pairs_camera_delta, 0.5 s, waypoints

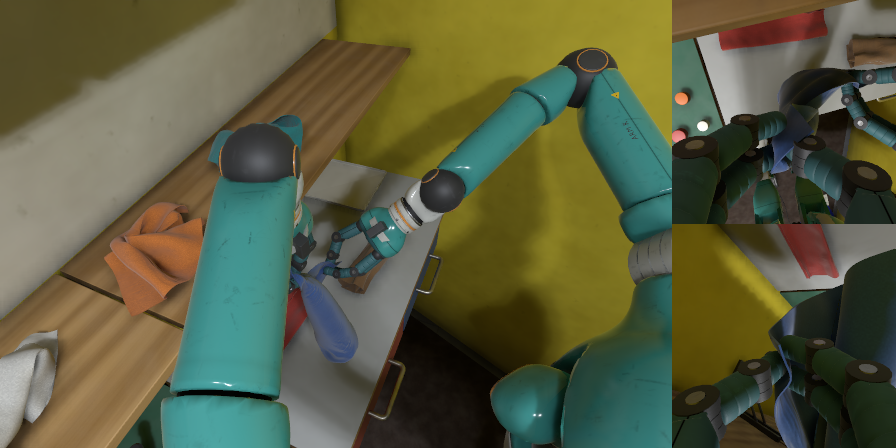R -6 76 732, -76 56 33, 49 83 -27, 0, tips 0 -6 146, 12 5 148, -12 4 148. L -62 69 568, 3 54 84, 65 -65 39, 0, tips 0 3 146, 12 -6 147, -12 -4 147. Base. Camera 1659, -7 -70 -71

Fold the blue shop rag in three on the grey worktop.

R: position x=+13 y=-5 z=+0 rotation rx=+8.1 ry=+3.2 rz=-3.2 thumb thumb_x=+0 thumb_y=+16 thumb_z=-7 index index_x=+0 index_y=-12 index_z=-6 middle middle_x=+0 middle_y=-13 middle_z=-6 | L: position x=+3 y=+17 z=+2 rotation rx=+0.5 ry=-12.6 rz=-15.7 thumb thumb_x=+0 thumb_y=-16 thumb_z=-9 index index_x=+0 index_y=+13 index_z=-6 middle middle_x=+0 middle_y=+11 middle_z=-6
